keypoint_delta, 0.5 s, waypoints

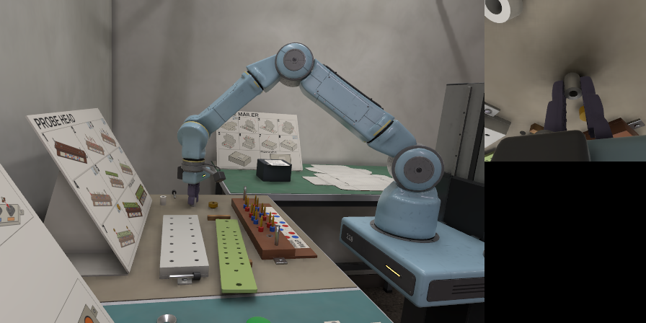R -126 285 916, 0 100 0, 31 0 95, 16. Base. Camera 306, 1 17 98, 100 -7 0

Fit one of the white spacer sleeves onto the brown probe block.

R650427511510500525490499496 B500500500
